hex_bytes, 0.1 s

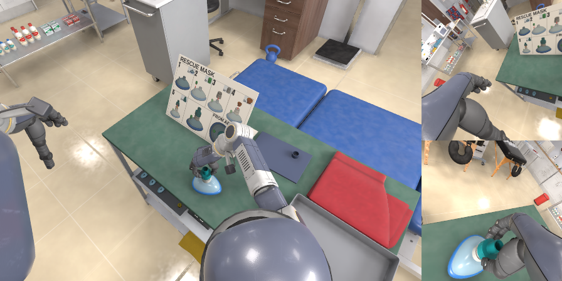R -57 788 461, 0 100 1, -100 0 2, 30, tips 13 23 124, 25 67 125, 7 69 124, -10 41 57, -21 41 52. L -365 418 335, 0 100 0, 16 0 -99, 96, tips 15 12 123, 21 -106 124, 4 -106 125, -13 -107 122, -28 -104 102. Base. Camera 888, -4 79 61, 100 5 0

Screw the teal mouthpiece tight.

8008078017FE7FFAB1D648008008008008008008008008008008008008008008007FC801800800800800000800800800800800800800800800800800800800800800800800800
